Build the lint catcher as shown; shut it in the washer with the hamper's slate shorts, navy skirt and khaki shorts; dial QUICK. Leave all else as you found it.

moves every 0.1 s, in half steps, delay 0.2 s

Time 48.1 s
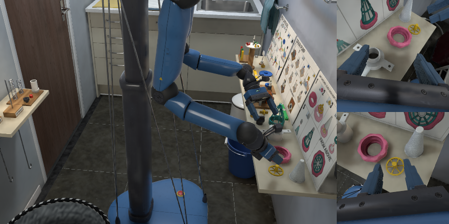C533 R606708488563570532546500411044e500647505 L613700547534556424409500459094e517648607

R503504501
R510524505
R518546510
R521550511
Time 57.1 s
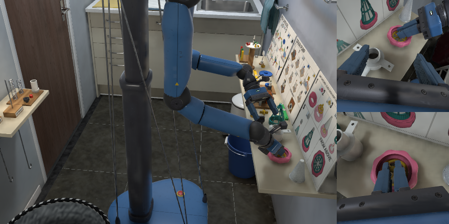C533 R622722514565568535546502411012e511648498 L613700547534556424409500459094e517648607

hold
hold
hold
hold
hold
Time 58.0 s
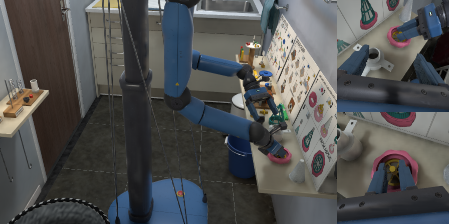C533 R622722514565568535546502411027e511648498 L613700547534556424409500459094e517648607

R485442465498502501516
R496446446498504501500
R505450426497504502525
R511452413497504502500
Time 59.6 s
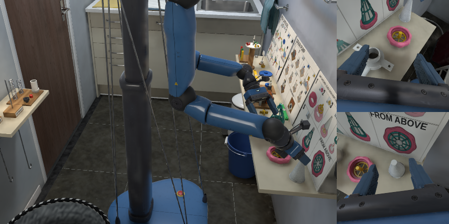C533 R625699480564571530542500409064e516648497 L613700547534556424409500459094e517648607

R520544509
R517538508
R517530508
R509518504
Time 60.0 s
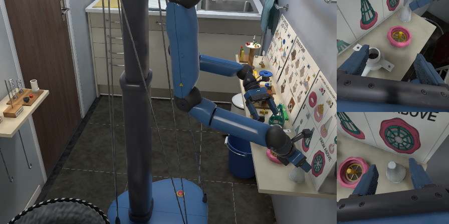C533 R629710482564571530542501409064e521648495 L613700547534556424409500459094e517648607

R503506501
hold
R498498501500500500497
hold
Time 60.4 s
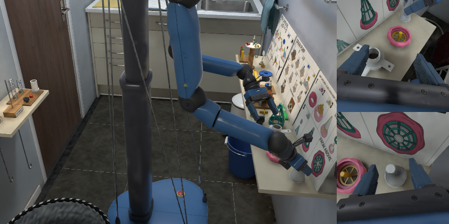C533 R632715483564571530542500409064e524648494 L613700547534556424409500459094e517648607

hold
hold
R500500500500500500497
hold
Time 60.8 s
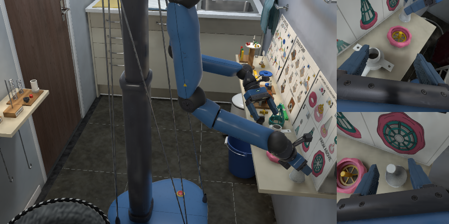C533 R632714483564571530542500409061e524648494 L613700547534556424409500459094e517648607

R500500500500500500497
hold
R500498500500500500497
hold
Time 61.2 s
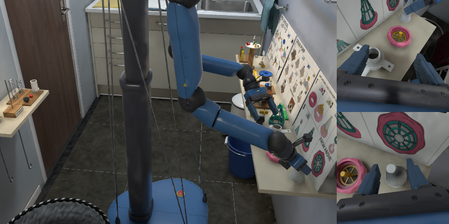C533 R632715483564571530542500409055e524648494 L613700547534556424409500459094e517648607

R500500500500500500497
hold
R500500500500500500497
hold
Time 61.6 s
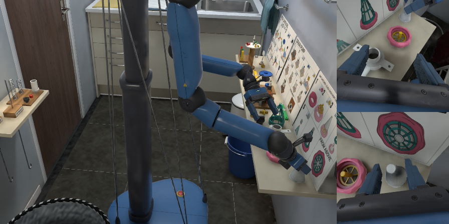C533 R632715483564571530542500409049e524648494 L613700547534556424409500459094e517648607

R500500500500500500497
hold
R500498500500500500497
hold
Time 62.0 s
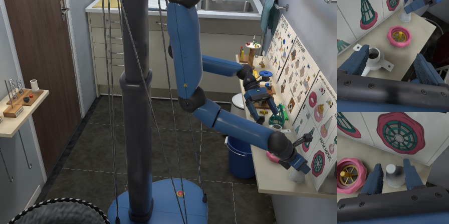C533 R632715483564571530542500409043e524648494 L613700547534556424409500459094e517648607

R500500500500500500497
hold
R500500500499500498497
hold
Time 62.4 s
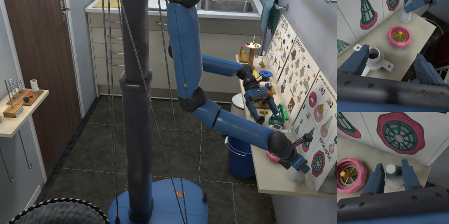C533 R632715483564571530542500409037e524648494 L613700547534556424409500459094e517648607

R498500501500500500497
hold
R500494500
R499464503
R498434508
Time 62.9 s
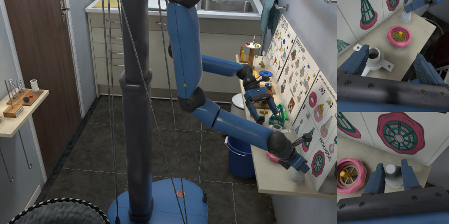C533 R632714483565570530542500409035e524648494 L613700547534556424409500459094e517648607

R492434524
R486450545
R482470568
R479488587
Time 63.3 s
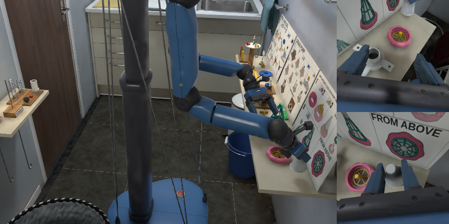C533 R631702486564571529542500409035e520648496 L613700547534556424409500459094e517648607

R474496597
R473502595
R479518572
R487532543
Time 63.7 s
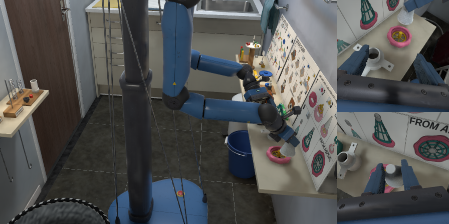C533 R625700506564571529542500409035e510648499 L613700547534556424409500459094e517648607

R494524520
hold
hold
hold
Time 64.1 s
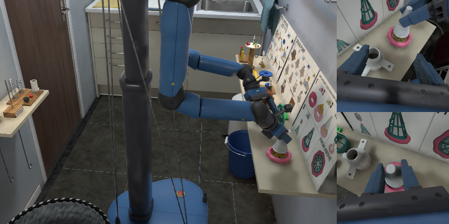C533 R623704514565570529542500409035e507648498 L613700547534556424409500459094e517648607

R500502500
R500504500
R500510500
R500516500
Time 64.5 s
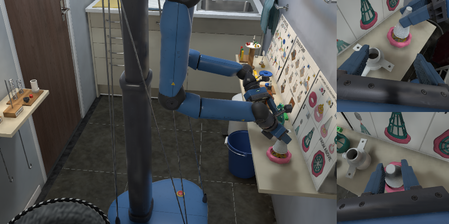C533 R623705514564571530542500409035e507648498 L613700547534556424409500459094e517648607

R500520500
R500520500
R500516500
R500510500
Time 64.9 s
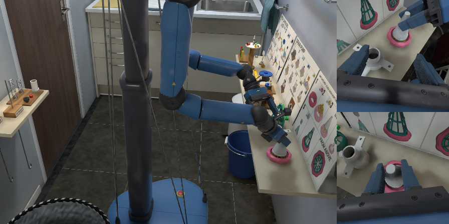C533 R623709514564570530542500409035e507648498 L613700547534556424409500459094e517648607

R499508498
R497510499
R500510500
R500508500
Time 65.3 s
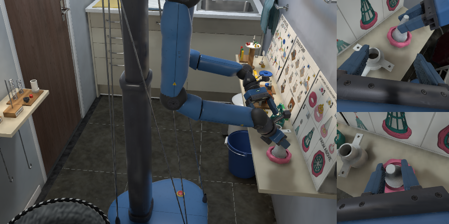C533 R623711514564570530542500409035e508648498 L613700547534556424409500459094e517648607

R500506500
R498508501
R500508500
hold
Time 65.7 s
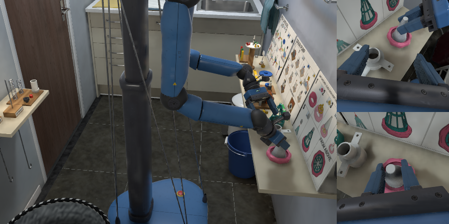C533 R623712514565570530542500409035e509648498 L613700547534556424409500459094e517648607

R500502500
R498496501
R500490500
R500486500
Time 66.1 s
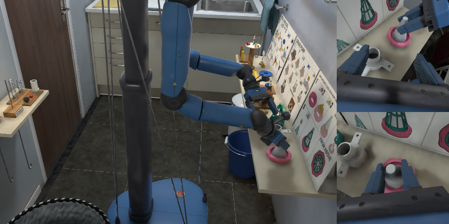C533 R623712514565570530542500409035e509648498 L613700547534556424409500459094e517648607

R498488501
R498494501
hold
hold
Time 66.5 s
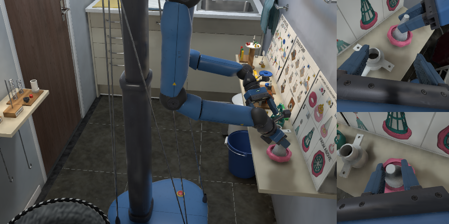C533 R623710514565570530542500409035e508648498 L613700547534556424409500459094e517648607

R502504499 L510498512514530489497
R500508500 L520496525530560476494
R500510500 L526496531536572475500
R500508500500500500540 L526496533536572475500
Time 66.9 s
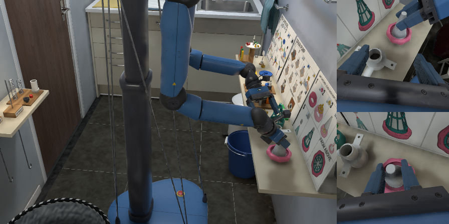C533 R623711514565570530542500409035e508648498 L614700549526560424404509474094e520648607

R500504500500500500540 L525496536536572475497
R500500500500500500540 L525496536536572475493
R499498498500500500540 L528494537536572475500
R497500499500500500537 L529494538536572475497
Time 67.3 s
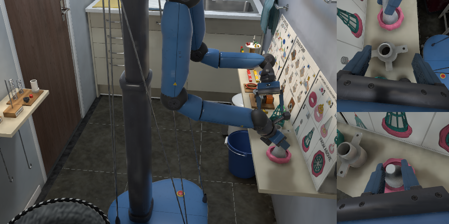C533 R623712514564571530542500409036e508648498 L620699556501577436409527532081e538648604

L530494540536572475500
R500500500 L532494539536572475497
L534494540536570475500
R500500500502500499500 L534492540536570475497
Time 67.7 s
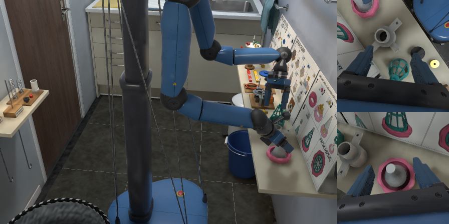C533 R623712514564570530542500409080e508648498 L626698565489592462447527581075e553645601

R497504499505496490500 L536490539536570475500
R494508499512492481500 L534490535534566476500
R492508498514490477500 L521494522521542484500
R492508495515490474500
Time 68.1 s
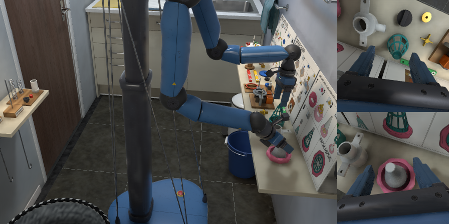C533 R623713514567566533544500410080e508648498 L635696573496600494501506600072e559642597

R492510495515490474500
R493508497513492475500
R493508497513492475500
R493508497513492475500 L500500500
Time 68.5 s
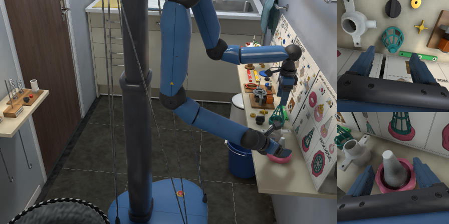C533 R621715513575548545551502414080e508648499 L636696575500600500513500599072e559642596

R496506498507494484500
R499508498501498494500
R500510500
R500510500
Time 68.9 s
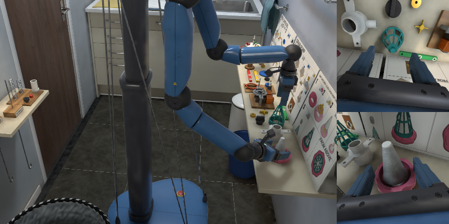C533 R620717513579534551555500416080e512648499 L636696575500600500513500599072e559642596

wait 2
R498502501
hold
L500504500
L499526498
